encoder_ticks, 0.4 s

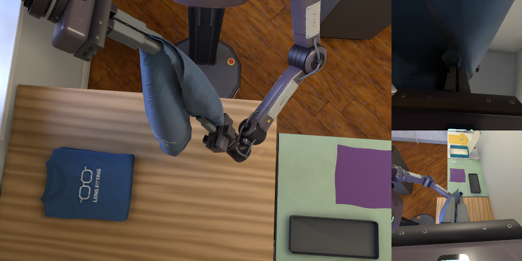R joints 160 35 -117 71 -51 79 -100, 463 -91 1676, 12 77 -63, 99 -1 17, 3. L joints 41 21 -58 66 0 94 54, 486 -7 1259, -36 -61 70, 93 -21 29, 3. Torso joints 907. Base. Camera 644 -22 2074, -14 0 -99, -5 100 1
3869,2444,715,2861,1469,2944,913,3,2511,2285,1384,2794,2048,3118,2661,3,907,0,0,2048

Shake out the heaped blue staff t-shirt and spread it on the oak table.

3873,2452,708,2866,1469,2946,908,0,2496,2310,1415,2813,2118,3126,2581,4,907,0,0,2048
